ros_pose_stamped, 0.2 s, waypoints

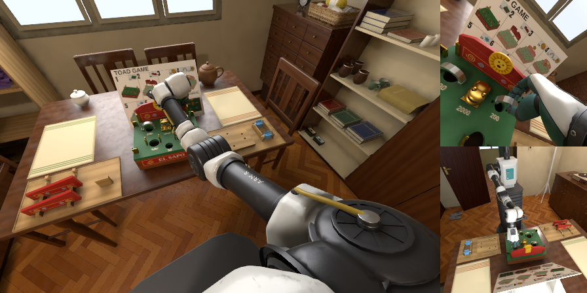R 727 -207 161, 0 -2 -100, 98 -21 0, 11, tips 15 34 124, 23 59 125, 7 60 125, -10 43 55, -22 42 51. Base. Head -30 48. Camera 79 -41 684, 55 -33 -77, -50 -87 2
pose: {position: {x: 0.7274, y: -0.2074, z: 0.1612}, orientation: {x: 0.777, y: 0.630, z: -0.007, w: 0.007}}
gripper: {position: 0.0109}
thumb: {thumb_x: 0.0150, thumb_y: 0.0336, thumb_z: 0.1241}
index: {index_x: 0.0232, index_y: 0.0595, index_z: 0.1254}
middle: {middle_x: 0.0070, middle_y: 0.0596, middle_z: 0.1251}
ring: {ring_x: -0.0104, ring_y: 0.0426, ring_z: 0.0555}
little: {little_x: -0.0220, little_y: 0.0421, little_z: 0.0508}
base: {forward: 0.0000, left: 0.0000, turn_left: 0.000}
head: {pan: -0.523, tilt: 0.840}

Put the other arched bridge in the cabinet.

pose: {position: {x: 0.7295, y: -0.2076, z: 0.1531}, orientation: {x: 0.778, y: 0.629, z: -0.003, w: 0.009}}
gripper: {position: 0.0000}
thumb: {thumb_x: 0.0172, thumb_y: 0.0510, thumb_z: 0.1186}
index: {index_x: 0.0226, index_y: 0.0520, index_z: 0.1232}
middle: {middle_x: 0.0062, middle_y: 0.0509, middle_z: 0.1213}
ring: {ring_x: -0.0097, ring_y: 0.0421, ring_z: 0.0560}
little: {little_x: -0.0213, little_y: 0.0413, little_z: 0.0515}
base: {forward: 0.0001, left: 0.0001, turn_left: 0.000}
head: {pan: -0.521, tilt: 0.840}
